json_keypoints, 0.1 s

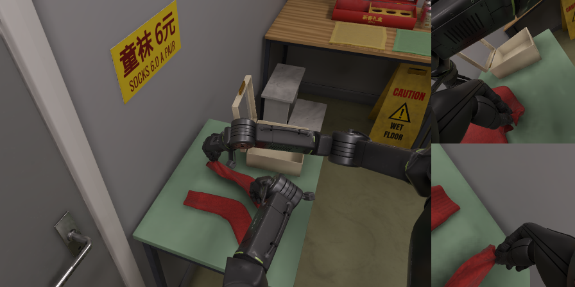R 648 -306 61, 5 -28 -96, 100 4 4, 0, tips 11 36 105, 19 44 106, 3 39 106, -10 38 103, -23 40 92. L 444 -217 61, 5 -6 -100, -60 80 -7, 0, tips 12 -30 106, 18 -40 105, 2 -39 106, -10 -38 102, -24 -40 92. Base. Camera 311 353 819, 33 -65 -68, -90 -43 -3
{"right": {"points": [642.7, -272.9, 175.9, 638.4, -306.6, 60.3, 658.3, -305.8, 61.1], "thumb": [11.2, 36.3, 105.3], "index": [18.6, 43.7, 106.0], "middle": [3.4, 39.3, 106.1], "ring": [-10.4, 38.3, 102.5], "little": [-22.8, 40.0, 91.9]}, "left": {"points": [438.6, -210.2, 180.7, 438.2, -209.0, 60.3, 450.1, -225.0, 61.8], "thumb": [11.9, -30.1, 105.7], "index": [18.1, -39.6, 104.6], "middle": [2.1, -38.7, 105.9], "ring": [-10.4, -38.5, 102.5], "little": [-23.6, -40.2, 91.7]}, "base": [0.0, 0.0, 0.000]}

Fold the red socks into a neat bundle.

{"right": {"points": [638.7, -269.4, 183.0, 634.9, -297.6, 66.0, 654.8, -296.4, 66.8], "thumb": [13.7, 52.0, 99.9], "index": [17.2, 33.1, 101.8], "middle": [4.1, 34.9, 103.0], "ring": [-10.4, 38.2, 102.5], "little": [-22.7, 39.9, 91.9]}, "left": {"points": [433.5, -205.6, 186.9, 432.9, -204.3, 66.5, 445.1, -220.1, 67.9], "thumb": [14.0, -47.9, 99.8], "index": [17.0, -33.5, 101.9], "middle": [3.3, -34.5, 103.7], "ring": [-10.4, -38.9, 102.4], "little": [-23.5, -40.8, 91.7]}, "base": [0.1, -0.1, 0.000]}
